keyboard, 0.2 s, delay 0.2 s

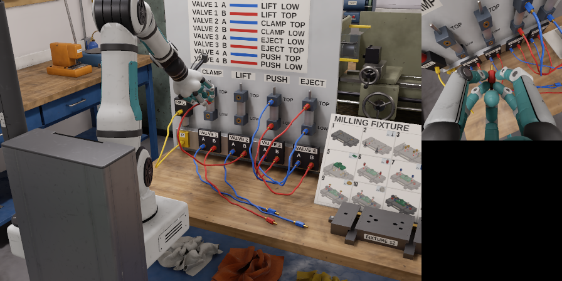R -42 495 1575, 43 76 48, -16 60 -79, 21, tips 0 -24 147, 23 -7 147, 6 8 144, 12 -17 93, -10 -5 145. Base. Camera 799, -1 38 93, 100 3 0

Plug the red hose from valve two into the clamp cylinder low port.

> a8 f21 w37 k1 q7 l2 x15
